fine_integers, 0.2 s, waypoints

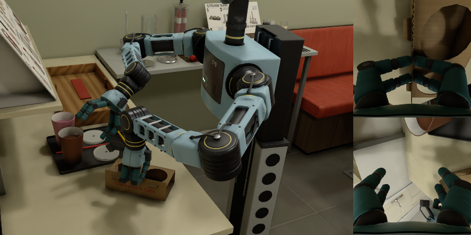R 513 53 182, 68 42 -60, -63 -8 -78, 96, tips 19 -56 131, 19 56 131, -19 56 131, -19 -56 131. L 404 184 47, 0 1 -100, -50 -87 -1, 0, tips 19 8 108, 19 -8 108, -19 -8 108, -19 8 109. Base. Camera 544 1107 769, -24 -85 -47, -97 24 5
51316,5288,18205,-17967,13377,-4136,9626,1876,-5634,13113,1857,5612,13126,-1857,5564,13108,-1857,-5584,13122,40404,18439,4721,-30237,8077,23,0,1857,779,10826,1857,-781,10790,-1857,-800,10799,-1857,762,10872,0,0,0

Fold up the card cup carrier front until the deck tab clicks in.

50919,5019,18038,-16386,15310,-4034,9645,1874,-5644,13111,1857,5636,13122,-1857,5589,13104,-1857,-5605,13118,40424,18439,6057,-30241,8071,18,2025,1857,2179,10826,1857,-2381,10790,-1857,-2400,10799,-1857,2462,10871,-10,-1,1
